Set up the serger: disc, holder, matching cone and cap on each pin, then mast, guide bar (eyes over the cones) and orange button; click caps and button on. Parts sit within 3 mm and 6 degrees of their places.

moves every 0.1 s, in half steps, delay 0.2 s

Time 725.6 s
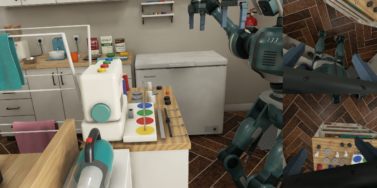C519 R571530588500600501527501404110e606501649 L590522508500600499474500596110e643486458

hold
B503502499
B512507496
B524513491
B535519486
B544524483
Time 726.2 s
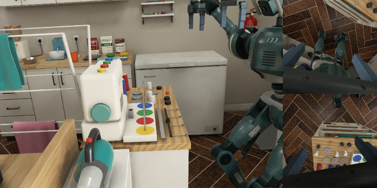C519 R569530587500600500526500404110e605501648 L588521506499600499475501597110e642486457

B551528481
B555531479
B556531479
B555530479
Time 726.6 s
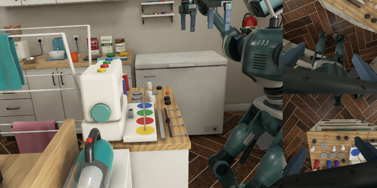C519 R555530576500600501521501402110e595501637 L570521495500600499480501598110e623486444

B551527481
B544524483
B534519487
B523514490
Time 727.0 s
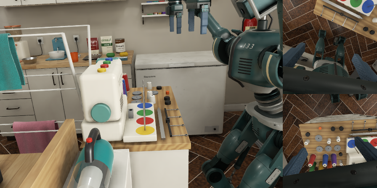C519 R538530565500600501515501401110e581501623 L547522483500600500485500599110e597486429

B512507495
hold
hold
hold
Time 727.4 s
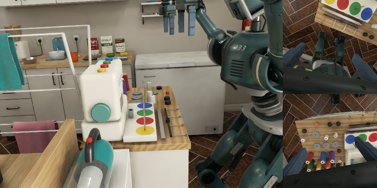C519 R531530561500600501513501401110e574501616 L538522478500600500488500599110e584486422

hold
hold
hold
hold
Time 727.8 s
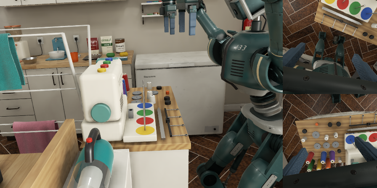C519 R532530561500600501513501401110e575501617 L539522479500600500488500599110e585486422

R500498500 L500498500
R500488500e500488500 L500490500e500488500
R500472500e500472500 L500472500e500472500
R500458500e500460500 L500456500e500460500
R500450500e500454497 L500448500e500456503
R500450500e500454497 L500450500e500456503
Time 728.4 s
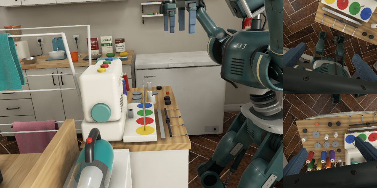C519 R531527561500600501513501401110e574499616 L539519479500600500488500599110e585483422

R500454500e498456499 L500454500e500458500
R500458500e500458500 L500460500e500458500
R500470500e500462503 L500470500e500460497
R500486500e501476506 Le501474496
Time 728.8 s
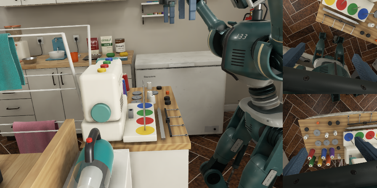C519 R531516561500600501513501401110e574489616 L539508479500600500488500599110e585474422

R500498500
hold
hold
hold
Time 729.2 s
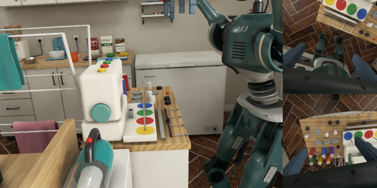C519 R531512561500600501513501401110e574484617 L539504479500600500488500599110e585468422

R499508502498506499463 L494506488500502500500
R496520505497512497500e491520514 L484516472500504500500
R491538511495522496500e487534523 L470528448500506500500
R490552515492530494500e486546530 L462538430500508500500
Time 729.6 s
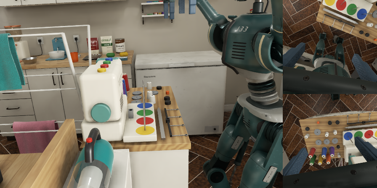C519 R531513561500600500512500401108e574484617 L539505478500600499488500599110e584469421

R489560517491534492500e488552531 L457546416500510500500
R487562516492536494500 L455548412500510500500
R487562516492538494500 L454548411500510500500
R488562518491538492500 L453548412500512500500e493536458
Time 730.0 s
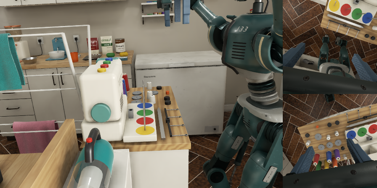C519 R529523564504600495492495400073e572493622 L531512464500600500494500600110e583475412

R488562518491536492500e500554528 L453548412498512499500
R488562518491536492500e501556527 L453548412497510500500
R486562517491538492500e509546523 L454548411499510502500
R486562517492538494500 L454548411500510500500
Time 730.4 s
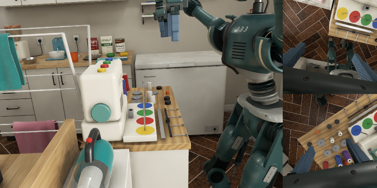C519 R527536567507599487464490407073e572503628 L521522445500600500502500600110e581483402

R487562516492536494500 L456546415500510500500
R486562517491536495500 L459544423499510502500
R486562517489536494500 L468532441499508502500
R488562518491538492500 L480520461
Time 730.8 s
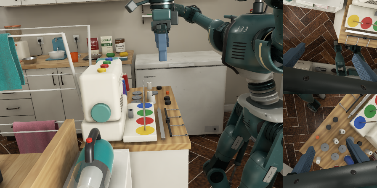C519 R524550571507597479440487421073e574513633 L511532426500600500510500600110e579491396

R486562520491538492500e513550513 L491508482
R485562519492536494500 L497504495
R485562519492536494500
R486560517492538494500
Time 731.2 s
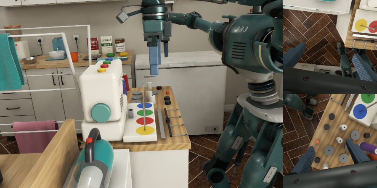C519 R521563575505595470420486442073e577522636 L507537417500600500513500599110e577495394

R485562519491538495500
R485562519489536494500
R485562519491536492500
R483562517492538494500
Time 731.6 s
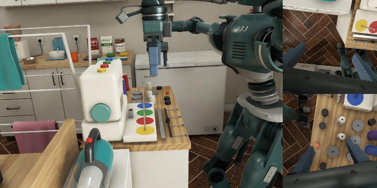C519 R518576578500593463407487467073e582529638 L506538417500600500513500599110e577495394

R483562517492538494500
R485562519492536494500
R485562519491536495500
R485562519491538495500
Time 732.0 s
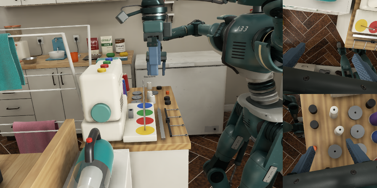C519 R515590582494591458401491494073e584532639 L507537417500600500513500599110e577495394

R485560519491536492500
R485554519492532494500
R489542514494526495500 L500500500
R494528508497518497500
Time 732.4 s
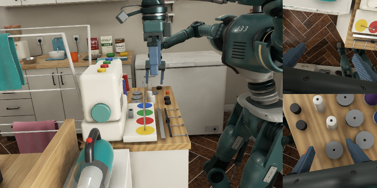C519 R511603586487588455402497521073e585534639 L507537417500600500513500599110e577495394

R496512505
R499502502
hold
hold
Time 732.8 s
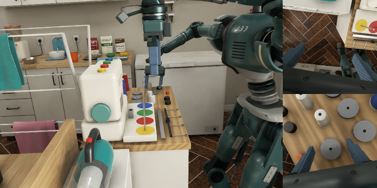C519 R510610588483587454406500535073e584534639 L507537417500600500513500599110e577495394

R500500500
R500502500
R501514498498500499500
R504524495497500500500
R504530495
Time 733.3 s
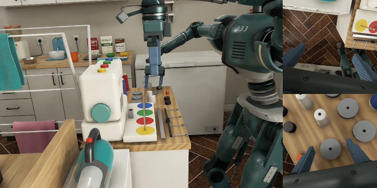C519 R510610588483587454406500534073e584534639 L507537417500600500513500599110e577495394

R504530498500500500475
R500520500
R500510500e497504497
R500502500e501506498
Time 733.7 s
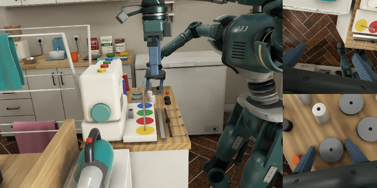C519 R510616587483587453406500535064e582534639 L507537417500600500513500599110e577495394

Re501504498
hold
R500500500500500500493
R500498500500500500505
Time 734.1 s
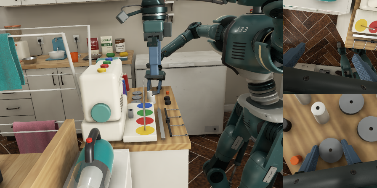C519 R510616587483587453406500535053e582535638 L507537417500600500513500599110e577495395

R500484500
R499466494
R503442477500504500500
R507430454498510499500
R510438428500518500500
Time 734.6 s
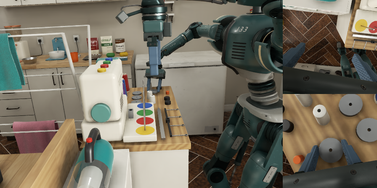C519 R510613587483587453406500535053e583535639 L507537417500600500513500599110e577495395

R512456409500522500500
R514466398500524500500
R513472395498524499500
R513474392498526499500
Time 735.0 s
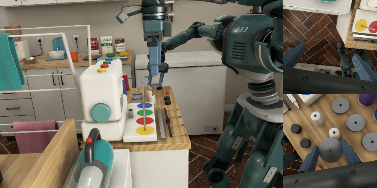C519 R512600573477587456411500545053e585534639 L507537417500600500513500599110e577495395

R512474394498526499500e420484471
R513472395499526502500
R512474396500526500500
R506472394498526499500
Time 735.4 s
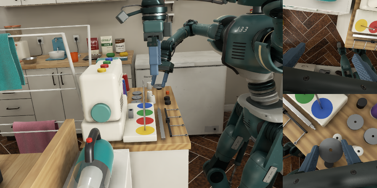C519 R515595551470587460420500560053e571530635 L507537417500600500513500599110e577495395

R502472393498526499500
R497472392497526500500e397468395
R493472394499526502500
R486472396500526500500
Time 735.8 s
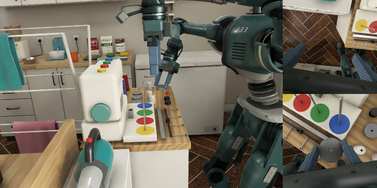C519 R517589528464587466432500574053e548526620 L507537417500600500513500599110e577495395

R482472395498526499500
R479472396498526499500e450478374
R478474397500526500500e463478374
R475472397500524500500e476482377
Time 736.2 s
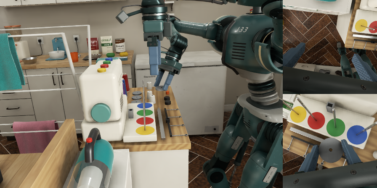C519 R515583506458587474448500585053e531520594 L507537417500600500513500599110e577495395

R475472397499524502500
R474472399499524502500
R473474400500524500500
R464476408500522500500
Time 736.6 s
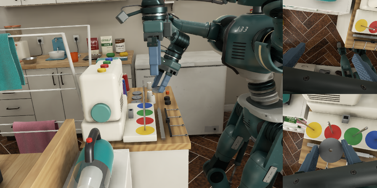C519 R510577484454587483465500594053e526516567 L507537417500600500513500599110e577495395

R452478422499518502500
R447486451499510502500
R450494480499504502500
R464498497
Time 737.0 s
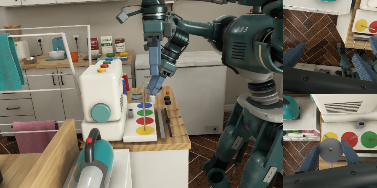C519 R502572464451587491481500598053e528516544 L507537417500600500513500599110e577495395

R480500499500500500500
R492500501
hold
hold
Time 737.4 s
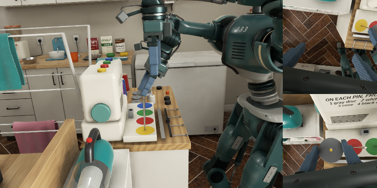C519 R495571461451587491483500598053e529518541 L507537417500600500513500599110e577495395

hold
R500512500
R500522500
R500526500
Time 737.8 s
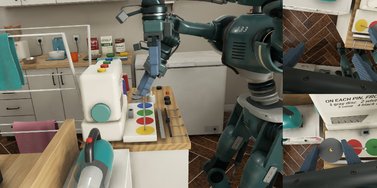C519 R494571462451587491482500598053e529518541 L507537417500600500513500599110e577495395

R500522503
R502522501
R500528500
R498546499
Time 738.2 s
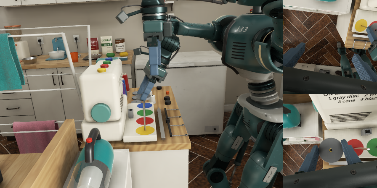C519 R495576462451587491482500598053e528520541 L507537417500600500513500599110e577495395

R500564500
R500578500
R500586500
R500586500
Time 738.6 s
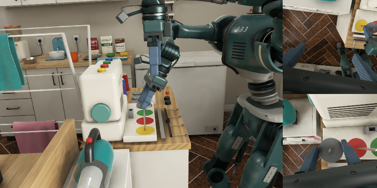C519 R494585462451587491482500598053e528525540 L507537417500600500513500599110e577495395

R500580500e503538487
R500560500
R500540500499500502521
R500520500
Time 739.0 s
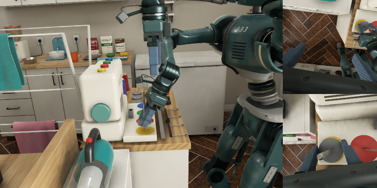C519 R494603462451587491482500598053e528534538 L507537417500600500513500599110e577495395

R500508500
hold
hold
hold
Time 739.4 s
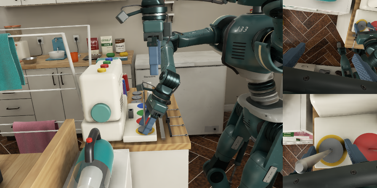C519 R495609462451586491483500598071e528537538 L507537417500600500513500599110e577495395

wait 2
R512488504
R528476510
R550466528500496500500
R565464547500494500500
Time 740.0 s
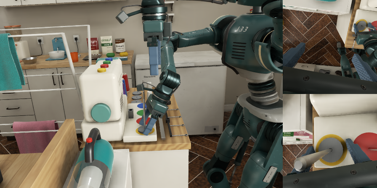C519 R495608462451587491482500598074e528537538 L507537417500600500513500599110e577495395

R570476570500490500500
R568492584501488498500
R566500593501486498500
R565502594503486500500e497482580
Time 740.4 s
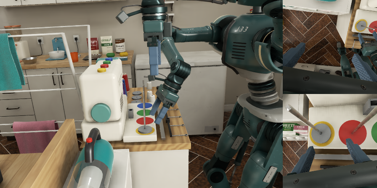C519 R508602471451586488478501598074e525530549 L507537417500600500513500599110e577495395

R559502595502486501500e501480581
R551504599500484500500e508486592
R529502606501484498500e516482614
R507504612501484498500e530486625
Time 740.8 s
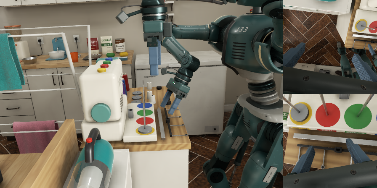C519 R521602491452586484468500595074e524526566 L507537417500600500513500599110e577495395

R477500605500482500500e545484635
R453502599501482498500e557482629
R434502588501484498500e563488613
R423500582500486500500e564504596
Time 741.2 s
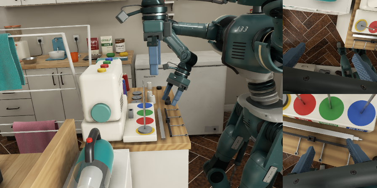C519 R524602511455586479458500591074e530523592 L507537417500600500513500599110e577495395

R418500578500486500500e559512579
R417500580502486501500e554518564
R418500578502486501500e546514551
R420502576500486500500e535514533
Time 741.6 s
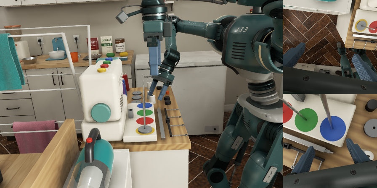C519 R507602531458587473447501584074e543523614 L507537417500600500513500599110e577495395

R423512572500486500500e524518525
R435524563502488501500
R459534541502492501500
R482536516
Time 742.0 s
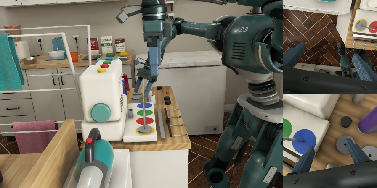C519 R490603547461587468439501579074e551527622 L507537417500600500513500599110e577495395

R496524502
hold
hold
hold
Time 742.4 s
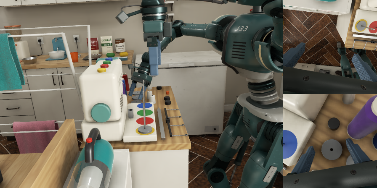C519 R485610552462587467436501577074e550529622 L507537417500600500513500599110e577495394

R502512501
R502526501501500498500
R503534500
R501530498500498500475
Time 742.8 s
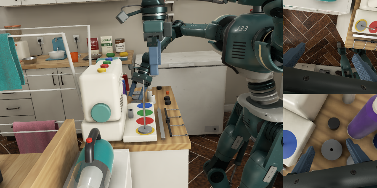C519 R485610552462586468436500577074e550530621 L507537417500600500513500599110e577495394

R500520500
R500508500500500500500
hold
hold
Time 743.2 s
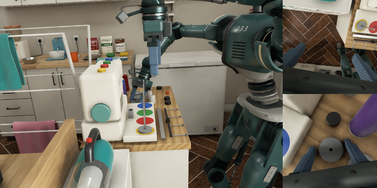C519 R485616552462587468435500576064e549532620 L507537417500600500513500599110e577495394

R500500500
hold
R500500500500500500490
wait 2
R500484500500500500505
R500464500
